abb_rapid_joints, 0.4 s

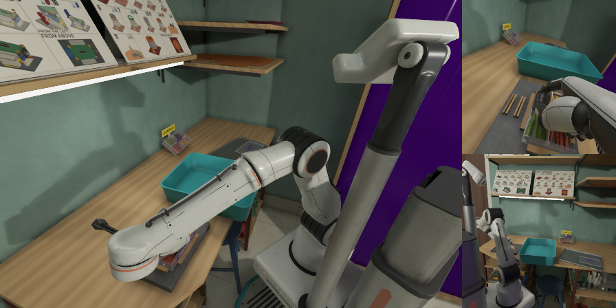R joints -81 24 91 -73 109 124, 316 491 50, 35 14 -92, 46 -89 4, 0, tips 46 111 134, 41 156 172, 8 57 91, -14 54 84, -31 53 78. Torso joints 316. Base. Camera -177 585 652, 69 -52 -49, -58 -81 4
MoveAbsJ [-81.2,23.7,90.9,-73.4,109.3,124.4], vmax, fine, tool0;
g_MoveTo 0.0;
Set_thumb [46.1,110.5,134.1];
Set_index [40.6,155.7,171.9];
Set_middle [7.6,57.1,90.9];
Set_ring [-14.2,53.7,83.5];
Set_little [-31.1,52.9,77.7];
Set_torso [316.2];
Set_base [0.0,0.0,0.0];

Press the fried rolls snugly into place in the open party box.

MoveAbsJ [-81.2,24.8,91.6,-72.8,107.6,126.3], vmax, fine, tool0;
Set_thumb [46.4,110.5,133.8];
Set_index [40.5,155.5,172.3];
Set_middle [7.6,57.4,91.1];
Set_ring [-14.0,53.4,83.2];
Set_little [-30.8,52.9,77.6];
